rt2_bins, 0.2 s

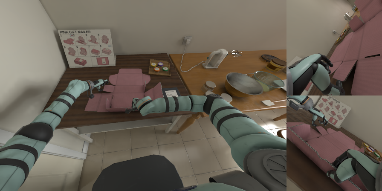R 467 -26 41, 0 28 -96, 100 -6 -2, 0, tips 14 26 103, 17 35 101, 4 37 102. L 692 161 33, 29 -22 -93, -63 69 -36, 29, tips 13 -10 91, 13 -68 92, 5 -36 62. Base. Head -11 43. Camera 153 -15 580, 60 -14 -79, -19 -98 3

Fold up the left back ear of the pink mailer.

0 128 128 128 128 128 128 255 128 128 128 128 128 128 128 128 128 128 128 128 128 128 128 166 128 128 128 128 128 128 128 128 128 128 128 128 128 128
